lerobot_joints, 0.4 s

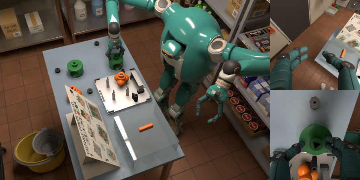R joints 75 77 -68 121 -89 84 67, 378 -263 88, -1 -1 -100, -99 11 1, 55, tips 0 -37 145, 12 36 146, -12 36 147. L joints 75 119 -46 112 -86 71 -49, 424 503 379, 65 20 -74, 31 -95 1, 39, tips 0 29 146, 12 -27 147, -12 -27 147. Torso joints 487. Base. Camera 1070 797 1376, -39 -47 -79, -80 60 3
{"right_j1.pos": 74.9, "right_j2.pos": 77.3, "right_j3.pos": -67.7, "right_j4.pos": 120.7, "right_j5.pos": -88.6, "right_j6.pos": 83.9, "right_j7.pos": 66.5, "right_grip.pos": 44, "right_thumb_x.pos": 0.0, "right_thumb_y.pos": -36.8, "right_thumb_z.pos": 145.0, "right_index_x.pos": 11.5, "right_index_y.pos": 35.8, "right_index_z.pos": 146.1, "right_middle_x.pos": -11.5, "right_middle_y.pos": 35.7, "right_middle_z.pos": 146.5, "left_j1.pos": 75.4, "left_j2.pos": 118.7, "left_j3.pos": -45.7, "left_j4.pos": 111.8, "left_j5.pos": -86.3, "left_j6.pos": 71.2, "left_j7.pos": -49.2, "left_grip.pos": 31, "left_thumb_x.pos": 0.0, "left_thumb_y.pos": 29.0, "left_thumb_z.pos": 145.6, "left_index_x.pos": 11.5, "left_index_y.pos": -27.4, "left_index_z.pos": 146.8, "left_middle_x.pos": -11.5, "left_middle_y.pos": -27.4, "left_middle_z.pos": 146.8, "t1.pos": 487.5, "forward.pos": 0.0, "left.pos": 0.0, "turn_left.pos": 0.0}

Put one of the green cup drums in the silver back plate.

{"right_j1.pos": 74.9, "right_j2.pos": 77.3, "right_j3.pos": -67.7, "right_j4.pos": 121.0, "right_j5.pos": -88.5, "right_j6.pos": 84.0, "right_j7.pos": 66.7, "right_grip.pos": 28, "right_thumb_x.pos": 0.0, "right_thumb_y.pos": -24.8, "right_thumb_z.pos": 145.0, "right_index_x.pos": 11.5, "right_index_y.pos": 23.7, "right_index_z.pos": 146.1, "right_middle_x.pos": -11.5, "right_middle_y.pos": 23.7, "right_middle_z.pos": 146.5, "left_j1.pos": 75.4, "left_j2.pos": 118.8, "left_j3.pos": -45.7, "left_j4.pos": 111.8, "left_j5.pos": -86.3, "left_j6.pos": 71.2, "left_j7.pos": -49.2, "left_grip.pos": 32, "left_thumb_x.pos": 0.0, "left_thumb_y.pos": 29.4, "left_thumb_z.pos": 145.9, "left_index_x.pos": 11.5, "left_index_y.pos": -27.8, "left_index_z.pos": 146.8, "left_middle_x.pos": -11.5, "left_middle_y.pos": -27.8, "left_middle_z.pos": 146.8, "t1.pos": 487.5, "forward.pos": 0.0, "left.pos": 0.0, "turn_left.pos": 0.0}
